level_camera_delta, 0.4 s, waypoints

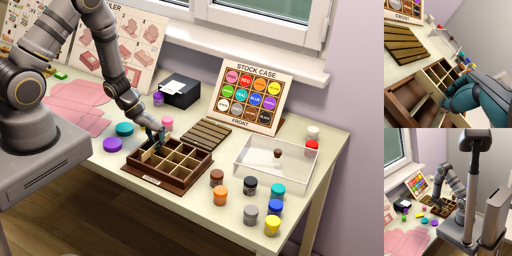R -93 838 1078, 6 100 -3, 89 -7 -45, 0, tips 12 34 104, 17 45 105, 3 44 105. Base. Camera 894, 1 58 81, 100 -2 0

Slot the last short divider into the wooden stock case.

R500504500500499500500t501516494i500489496m501493497 B500500500
